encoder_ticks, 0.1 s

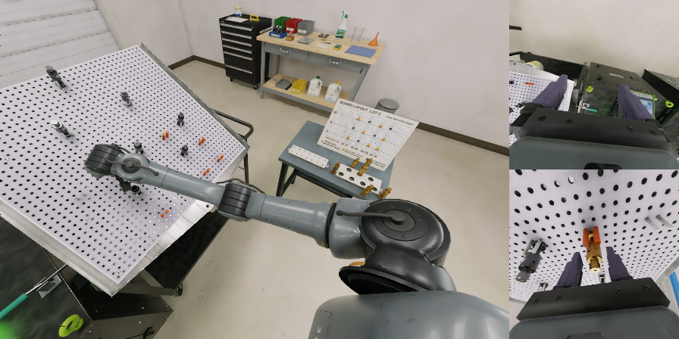R joints 60 -1 -23 53 -2 -62 26, 842 -126 1143, 78 -3 -63, 4 100 0, 45. L joints -11 145 40 115 -75 55 149, 383 261 1338, 0 0 -100, 0 100 0, 94. Torso joints 485. Base. Head -60 52. Camera 198 -65 1611, 31 -53 -79, -86 -51 0
2730,2039,1791,2648,2021,1345,2343,45,1921,3703,2502,3352,1196,2676,3742,94,485,0,0,2048,1370,2643

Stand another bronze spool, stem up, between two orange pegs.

2726,2041,1793,2668,2020,1329,2342,45,1921,3703,2502,3352,1196,2676,3742,94,485,0,0,2048,1371,2643
